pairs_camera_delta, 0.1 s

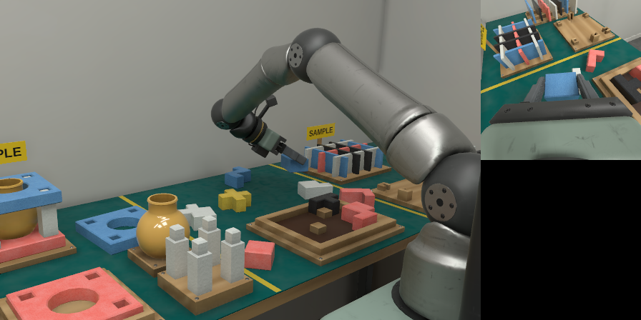R 144 -10 1315, 80 46 39, 31 26 -92, 63. Base. Camera 440, 2 -96 -27

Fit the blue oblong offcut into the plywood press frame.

position x=+8 y=+16 z=-61 rotation rx=-0.3 ry=+13.1 rz=+3.6 grip=-1 | base forward=+0 left=+0 turn_left=+0.0
